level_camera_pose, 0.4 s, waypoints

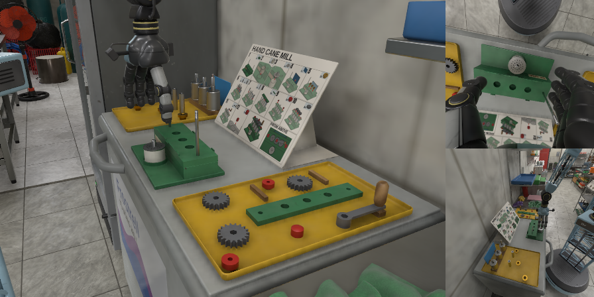R -181 264 896, 0 100 0, -55 0 83, 135, tips 0 -81 177, 30 78 179, 0 77 179, -30 78 179. Base. Camera 1286, 0 39 92, 100 0 0
R455566474500600500445500583135t500500500i500500500m500500500r500500500 B500500500

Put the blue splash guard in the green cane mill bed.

R458552494499600502471498596109t500511500i500483500m500483500r500483500
